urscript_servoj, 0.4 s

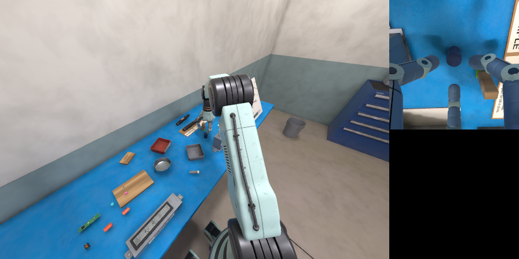R joints 42 33 79 8 62 -14, 414 -381 71, 0 1 -100, 85 -52 -1, 44, tips 0 -30 147, 26 15 147, -26 15 146. Torso joints 201. Base. Camera 33 147 610, 52 -57 -64, -74 -67 0
servoj([0.7377, 0.5692, 1.3703, 0.1441, 1.0807, -0.2508])
rq_move(175)
set_thumb([0.000, -0.030, 0.147])
set_index([0.026, 0.015, 0.147])
set_middle([-0.026, 0.015, 0.146])
set_torso([0.201])
set_base([0.000, 0.000, 0.0000])

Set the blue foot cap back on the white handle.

servoj([0.7350, 0.5931, 1.3927, 0.1475, 1.0330, -0.2543])
